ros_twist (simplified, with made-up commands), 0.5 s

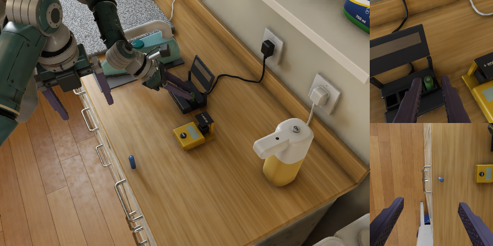R 288 43 283, 1 12 -99, 78 62 9, 80. L 401 332 73, 64 33 -69, 45 -89 0, 28. Camera 614 -315 774, -20 59 -78, 95 30 -2

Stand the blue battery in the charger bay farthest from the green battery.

right_twist: {linear: {x: 0.000, y: 0.000, z: 0.000}, angular: {x: 0.00, y: 0.00, z: 0.00}}
right_gripper: {position: 0.080}
left_twist: {linear: {x: -0.087, y: -0.183, z: 0.025}, angular: {x: 0.00, y: 0.04, z: -0.70}}
left_gripper: {position: 0.040}
